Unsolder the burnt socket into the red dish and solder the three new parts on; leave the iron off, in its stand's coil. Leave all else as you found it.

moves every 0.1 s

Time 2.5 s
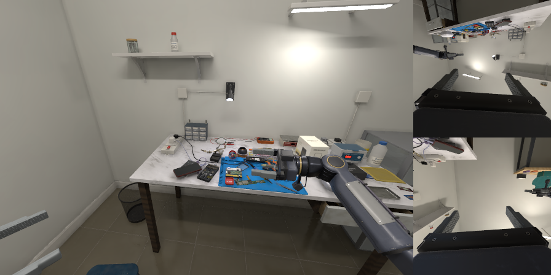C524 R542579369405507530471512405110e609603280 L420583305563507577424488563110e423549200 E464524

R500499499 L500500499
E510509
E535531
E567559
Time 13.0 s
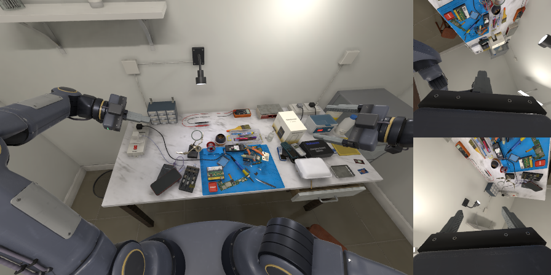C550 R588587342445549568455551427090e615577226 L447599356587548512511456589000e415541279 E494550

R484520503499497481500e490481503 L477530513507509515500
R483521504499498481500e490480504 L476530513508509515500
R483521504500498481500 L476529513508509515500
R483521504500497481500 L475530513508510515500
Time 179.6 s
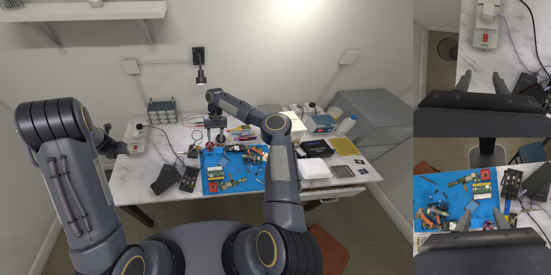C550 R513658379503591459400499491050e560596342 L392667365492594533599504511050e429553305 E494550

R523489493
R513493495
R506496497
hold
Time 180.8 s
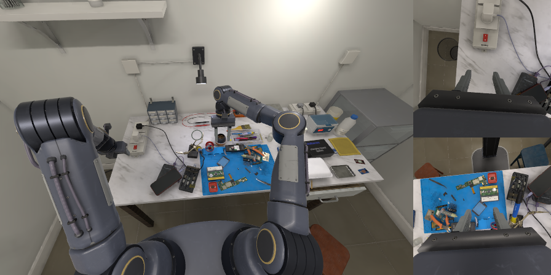C550 R520655377503591459400499491050e566592340 L392667365492594533599504511050e429552305 E494550

hold
hold
hold
hold
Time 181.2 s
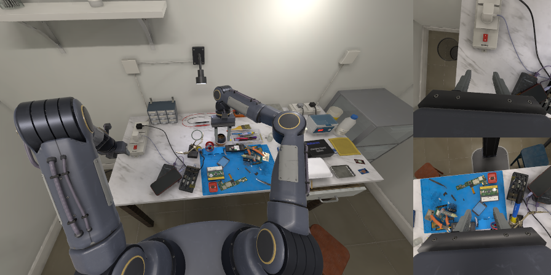C550 R520655377503591459400499491050e566592340 L392667365492594533599504511050e429552305 E494550

hold
hold
hold
hold
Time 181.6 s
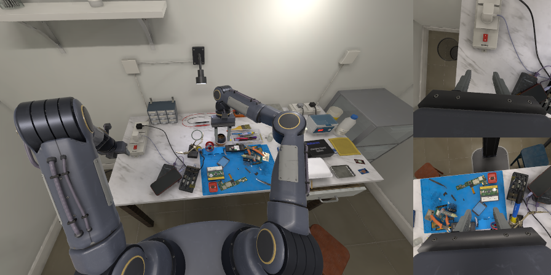C550 R520655377503591459400499491050e566592340 L392667365492594533599504511050e429552305 E494550

done
